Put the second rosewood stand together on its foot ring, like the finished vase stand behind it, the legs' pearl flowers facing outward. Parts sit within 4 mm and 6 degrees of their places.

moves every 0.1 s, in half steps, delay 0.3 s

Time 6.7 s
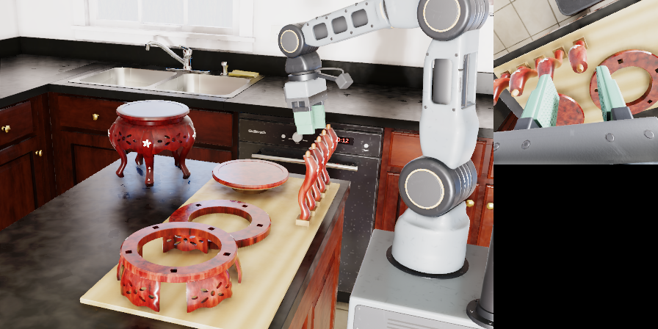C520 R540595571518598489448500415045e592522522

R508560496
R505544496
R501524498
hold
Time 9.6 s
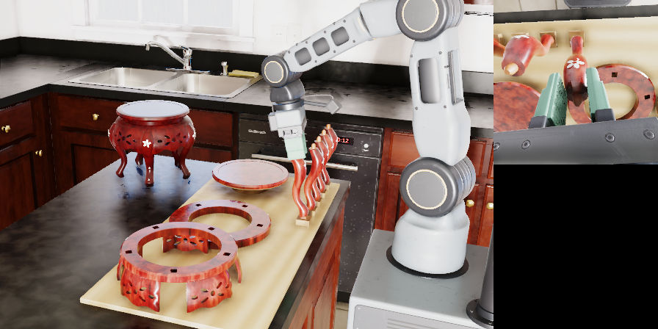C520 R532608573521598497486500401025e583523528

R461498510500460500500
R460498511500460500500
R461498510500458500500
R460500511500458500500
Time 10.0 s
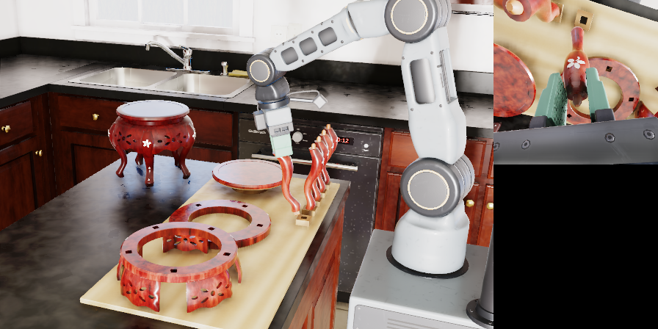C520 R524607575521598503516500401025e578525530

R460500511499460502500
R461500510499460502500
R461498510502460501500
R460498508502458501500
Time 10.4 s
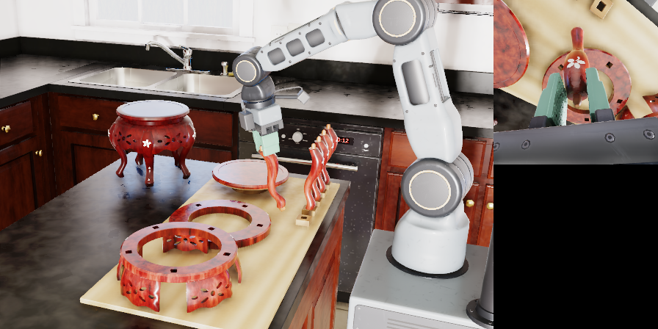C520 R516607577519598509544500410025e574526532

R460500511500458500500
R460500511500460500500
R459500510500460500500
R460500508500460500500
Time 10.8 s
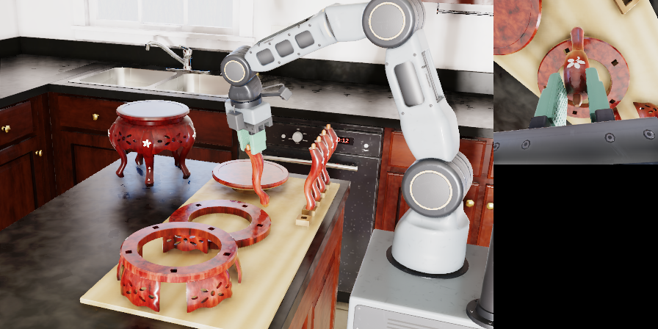C520 R508606579515598514568500427025e569528534

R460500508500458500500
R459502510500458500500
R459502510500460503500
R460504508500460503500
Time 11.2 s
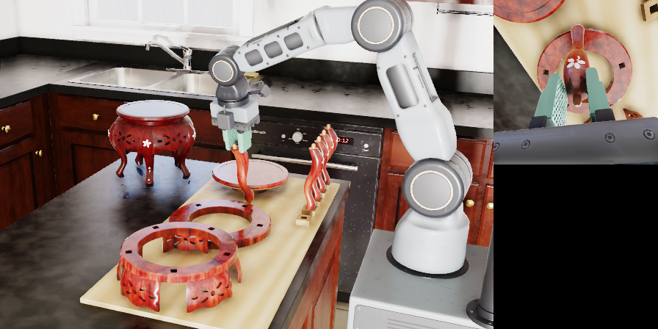C520 R499607581511598518587499450025e564530535

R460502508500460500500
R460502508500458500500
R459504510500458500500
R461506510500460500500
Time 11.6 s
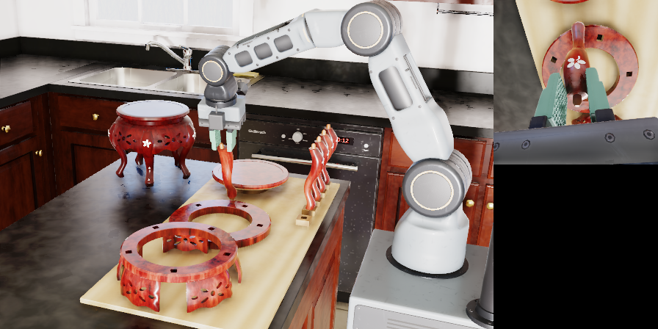C520 R491607583505598520597500477025e560532537

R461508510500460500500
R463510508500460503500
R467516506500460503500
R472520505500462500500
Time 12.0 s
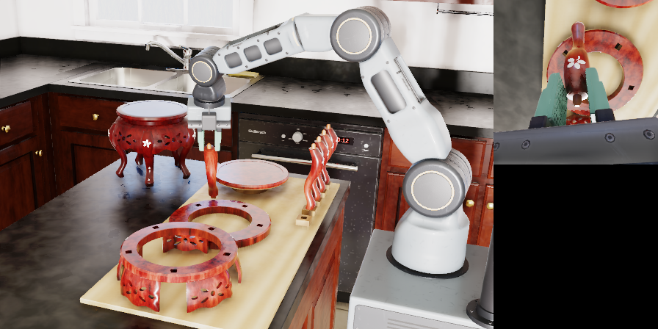C520 R482608585499598521600499507025e555535539

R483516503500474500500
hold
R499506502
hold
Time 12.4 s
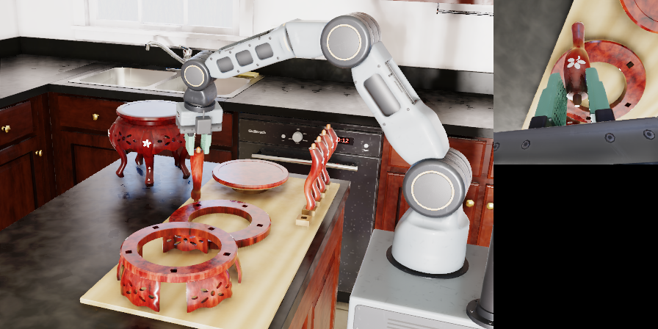C520 R475611587493598520594500535025e551539541

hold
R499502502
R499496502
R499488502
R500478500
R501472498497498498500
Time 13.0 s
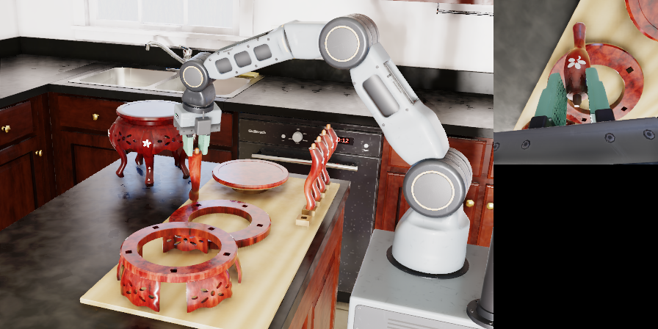C520 R475611587492598519592499540025e551539541

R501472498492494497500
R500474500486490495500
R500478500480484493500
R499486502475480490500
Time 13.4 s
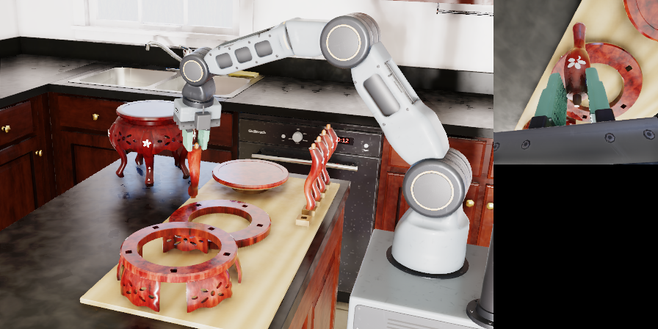C520 R475608587492598519592500540025e552538541

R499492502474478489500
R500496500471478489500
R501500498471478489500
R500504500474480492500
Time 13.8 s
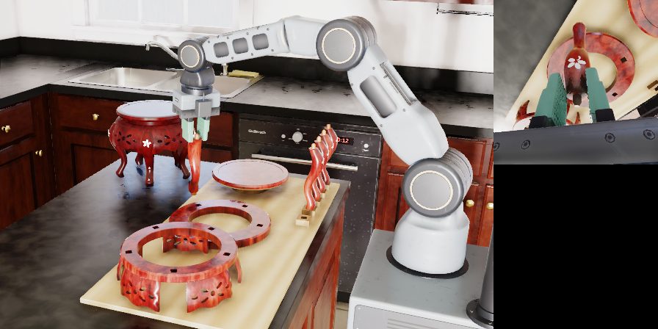C520 R475603587496600505587501549025e550541544

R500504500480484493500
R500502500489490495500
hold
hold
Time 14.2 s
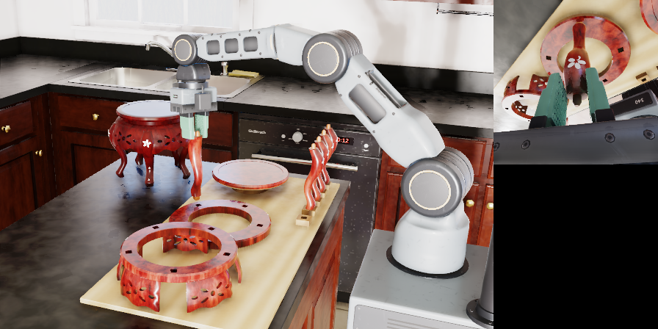C520 R474603587504599485579506561025e545549550

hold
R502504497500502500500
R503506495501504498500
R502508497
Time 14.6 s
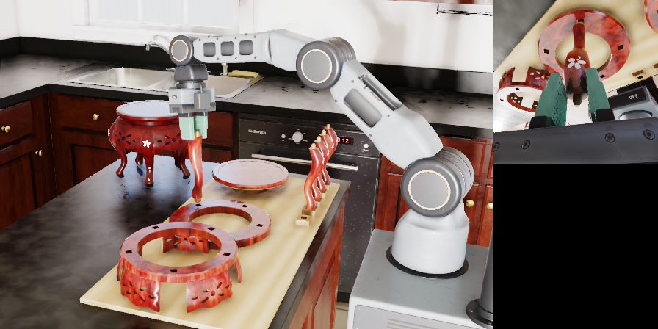C520 R474603587507598480576508564025e543551552

R500508500
R500508500
R500508500
R500508500
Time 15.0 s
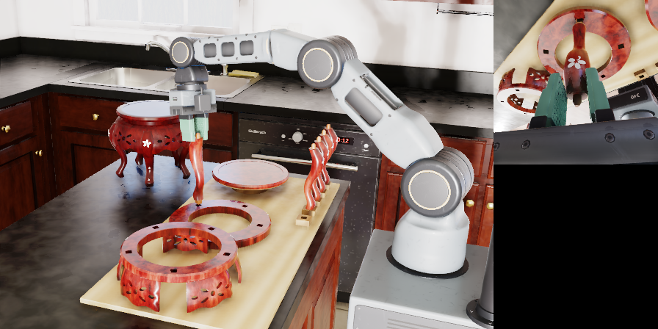C520 R475604586507598481577507563025e543551551

R500510500
hold
hold
R500502500
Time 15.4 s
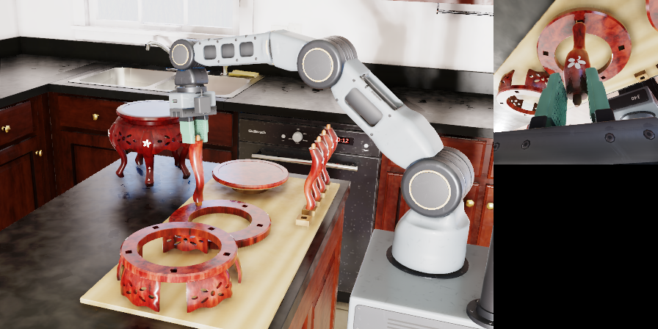C520 R475605586507598481577507563025e543551551

R499496502
R499494502
hold
R498500499
R498506499
R500510500
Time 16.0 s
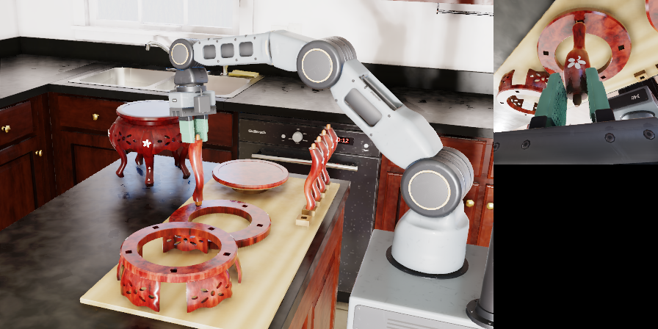C520 R475605586507598481577507563025e543551551

R502510501
R500506500
hold
hold
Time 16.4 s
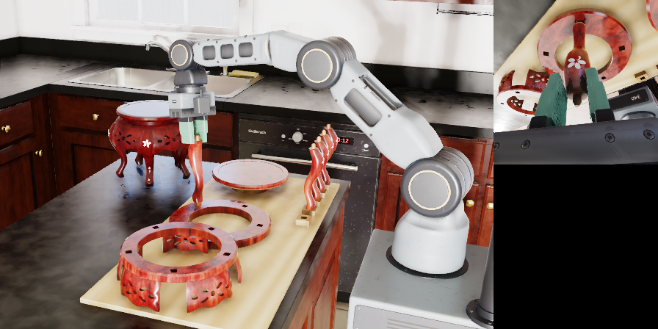C520 R475606586507598481577507563025e543551551

R500504500
R500508500
R500510500
R500508500
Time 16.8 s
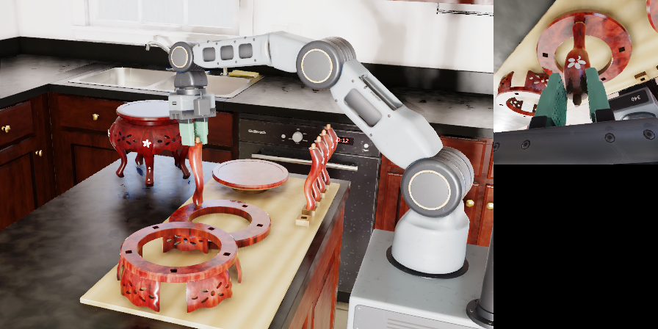C520 R475607586507598481577507563025e543551551

hold
hold
R500502500500502500521
hold
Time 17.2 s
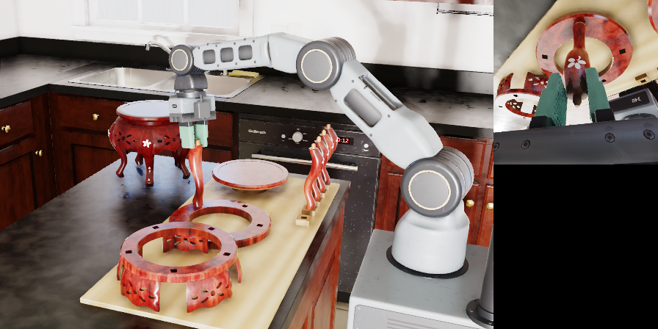C520 R475608586507598481577507563025e543551551

hold
hold
hold
hold
R499488502
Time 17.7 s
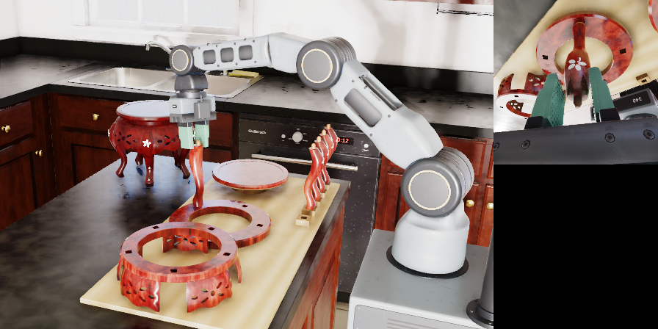C520 R475609586507598481578507562035e543551551

R497466505
R497444508
R498430510
R506436509502508501500
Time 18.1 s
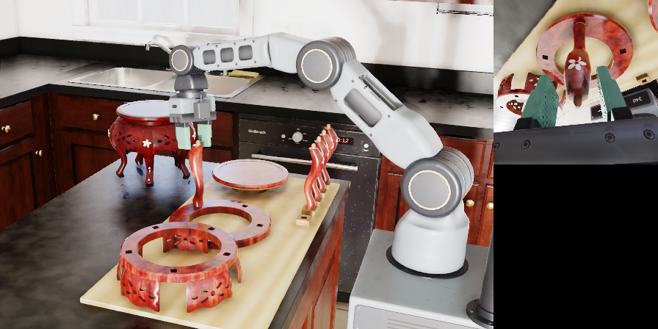C520 R475608586507598481578507562046e543551552

R519458504502524501500
R534478500503536500500
R542488500503540500500
R544492499504540501500
